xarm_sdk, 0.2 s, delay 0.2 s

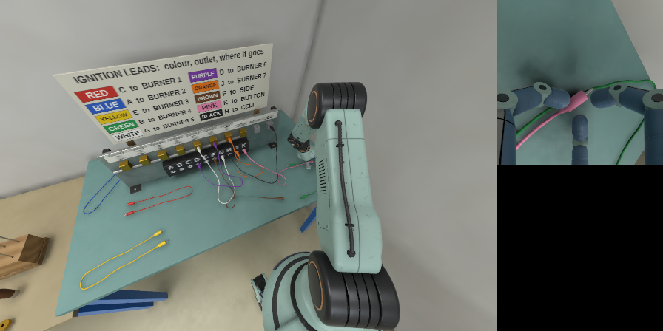R 454 -367 841, -6 -53 -85, -91 -32 26, 26, tips 0 -21 132, 18 11 133, -18 10 133. Base. Camera 40 181 1547, 57 -24 -78, -38 -92 0
arm.set_servo_cartesian([454.3, -366.8, 840.6, 163.1, -27.8, -62.9])
arm.set_gripper_position(154)
arm.move_thumb(0.0, -20.9, 132.5)
arm.move_index(18.2, 10.6, 133.0)
arm.move_middle(-18.0, 10.3, 132.6)
base.move(0.0, 0.0, 0.0)

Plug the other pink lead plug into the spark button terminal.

arm.set_servo_cartesian([454.1, -367.7, 829.6, 163.3, -27.7, -63.0])
arm.set_gripper_position(129)
arm.move_thumb(0.0, -17.4, 132.5)
arm.move_index(15.2, 8.5, 132.9)
arm.move_middle(-15.4, 8.3, 132.6)
